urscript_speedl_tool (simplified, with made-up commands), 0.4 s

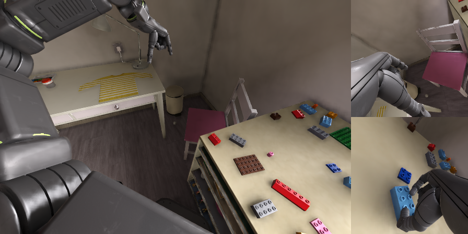R 636 457 87, 0 100 0, 5 0 100, 17, tips 14 19 91, 15 58 92, 5 38 53, -8 37 48, -18 35 43. L -54 169 440, 0 100 0, -71 0 -70, 61, tips 13 11 103, 13 -89 104, 5 -36 63, -8 -34 56, -18 -33 50. Base. Head 23 48. Camera 1290, 0 75 66, 100 0 0

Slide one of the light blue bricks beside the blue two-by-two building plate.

right: speedl(in_tool([-0.010, 0.015, -0.047, 0.05, -0.02, 0.14]), a=5)
right: rq_move(196)
right: set_thumb([-0.003, -0.025, 0.008])
right: set_index([-0.005, 0.030, 0.010])
right: set_middle([0.000, -0.003, 0.003])
right: set_ring([0.000, 0.000, 0.000])
right: set_little([0.000, 0.000, 0.000])
left: speedl(in_tool([0.000, 0.000, 0.000, 0.00, 0.00, 0.00]), a=5)
left: rq_move(63)
left: set_thumb([0.000, 0.000, 0.000])
left: set_index([0.000, 0.000, 0.000])
left: set_middle([0.000, 0.000, 0.000])
left: set_ring([0.000, 0.000, 0.000])
left: set_little([0.000, 0.000, 0.000])
set_base([0.000, 0.000, 0.000])
set_head([0.00, 0.00])
